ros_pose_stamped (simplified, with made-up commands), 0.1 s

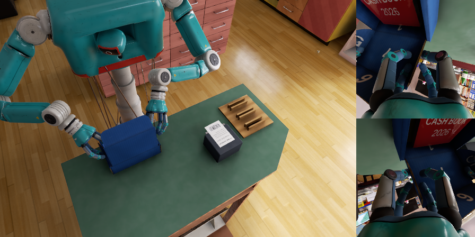R 468 -193 133, 59 46 -66, 30 63 71, 30, tips 0 -22 124, 20 0 123, 0 21 123, -21 0 123. L 462 9 132, 65 -40 -65, -36 59 -72, 30, tips 0 22 123, 20 0 123, 0 -21 123, -20 0 123. Base. Camera 954 -132 918, -53 26 -81, 43 90 1
right_pose: {position: {x: 0.4679, y: -0.1934, z: 0.1333}, orientation: {x: 0.264, y: 0.871, z: 0.338, w: 0.239}}
right_gripper: {position: 0.0297}
right_thumb: {thumb_x: 0.0000, thumb_y: -0.0222, thumb_z: 0.1238}
right_index: {index_x: 0.0200, index_y: 0.0000, index_z: 0.1228}
right_middle: {middle_x: 0.0000, middle_y: 0.0210, middle_z: 0.1232}
right_ring: {ring_x: -0.0206, ring_y: 0.0000, ring_z: 0.1228}
left_pose: {position: {x: 0.4622, y: 0.0085, z: 0.1322}, orientation: {x: -0.311, y: 0.853, z: -0.331, w: 0.259}}
left_gripper: {position: 0.0296}
left_thumb: {thumb_x: 0.0000, thumb_y: 0.0224, thumb_z: 0.1234}
left_index: {index_x: 0.0205, index_y: 0.0000, index_z: 0.1233}
left_middle: {middle_x: 0.0000, middle_y: -0.0206, middle_z: 0.1231}
left_ring: {ring_x: -0.0204, ring_y: 0.0000, ring_z: 0.1234}
base: {forward: 0.0000, left: 0.0000, turn_left: 0.000}

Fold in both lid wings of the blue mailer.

right_pose: {position: {x: 0.4690, y: -0.1787, z: 0.1333}, orientation: {x: 0.369, y: 0.822, z: 0.320, w: 0.292}}
right_gripper: {position: 0.0269}
right_thumb: {thumb_x: 0.0000, thumb_y: -0.0192, thumb_z: 0.1228}
right_index: {index_x: 0.0203, index_y: 0.0000, index_z: 0.1229}
right_middle: {middle_x: 0.0000, middle_y: 0.0206, middle_z: 0.1235}
right_ring: {ring_x: -0.0209, ring_y: 0.0000, ring_z: 0.1229}
left_pose: {position: {x: 0.4620, y: -0.0075, z: 0.1322}, orientation: {x: -0.413, y: 0.798, z: -0.311, w: 0.310}}
left_gripper: {position: 0.0269}
left_thumb: {thumb_x: 0.0000, thumb_y: 0.0194, thumb_z: 0.1232}
left_index: {index_x: 0.0208, index_y: 0.0000, index_z: 0.1234}
left_middle: {middle_x: 0.0000, middle_y: -0.0201, middle_z: 0.1227}
left_ring: {ring_x: -0.0202, ring_y: 0.0000, ring_z: 0.1230}
base: {forward: 0.0001, left: 0.0000, turn_left: 0.000}
